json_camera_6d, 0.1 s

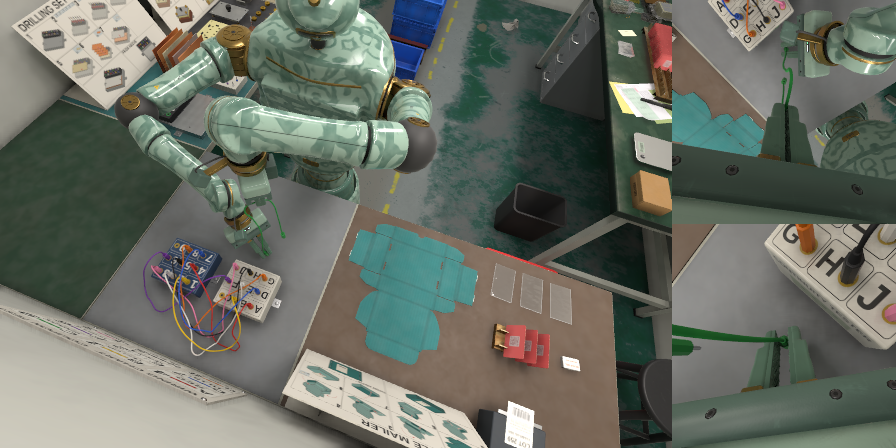R -204 80 883, 36 72 59, -81 55 -19, 11. L -158 -53 639, -6 45 89, -32 -85 41, 2. Base. Camera 875, 6 -45 -89
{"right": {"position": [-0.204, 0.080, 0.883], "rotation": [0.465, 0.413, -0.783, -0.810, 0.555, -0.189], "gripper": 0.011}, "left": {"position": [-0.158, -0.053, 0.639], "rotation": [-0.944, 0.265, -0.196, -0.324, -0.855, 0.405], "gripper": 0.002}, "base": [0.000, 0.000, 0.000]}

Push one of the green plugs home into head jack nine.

{"right": {"position": [-0.206, 0.076, 0.874], "rotation": [0.466, 0.412, -0.783, -0.811, 0.554, -0.191], "gripper": 0.000}, "left": {"position": [-0.158, -0.055, 0.632], "rotation": [-0.944, 0.265, -0.195, -0.324, -0.855, 0.405], "gripper": 0.000}, "base": [0.000, 0.000, 0.000]}
